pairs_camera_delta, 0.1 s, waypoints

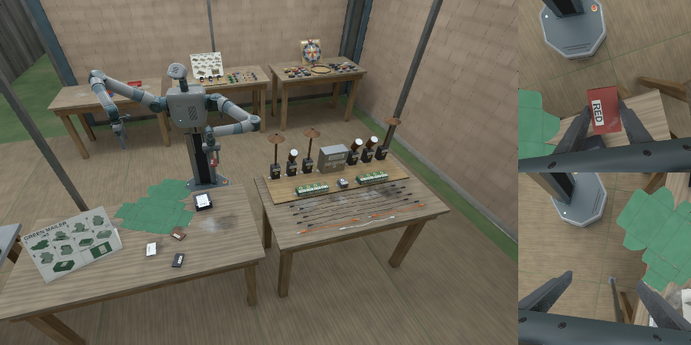R -981 -220 1956, 2 75 66, 26 63 -73, 128. L -347 -82 2048, 1 76 65, 100 -6 5, 54. Base. Camera 1474, -1 -76 -65

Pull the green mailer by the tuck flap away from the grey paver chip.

R: position x=+6 y=-8 z=+2 rotation rx=-0.4 ry=-0.5 rz=+0.0 | L: position x=+5 y=-5 z=+3 rotation rx=-0.4 ry=-0.1 rz=+0.3 grip=-10 | base forward=-18 left=+76 turn_left=+0.9
